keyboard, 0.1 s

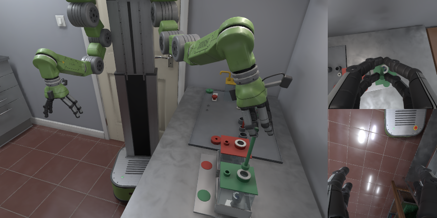R -476 482 770, 0 100 0, 100 0 -4, 126, tips 18 -74 147, 18 74 147, -18 74 147, -18 -74 147. L 262 323 420, 39 90 -19, -45 1 -89, 0, tips 19 8 146, 18 -5 146, -18 -12 147, -18 11 147. Base. Camera 1454, -1 52 86, 100 1 0

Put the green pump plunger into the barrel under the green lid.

L> a1
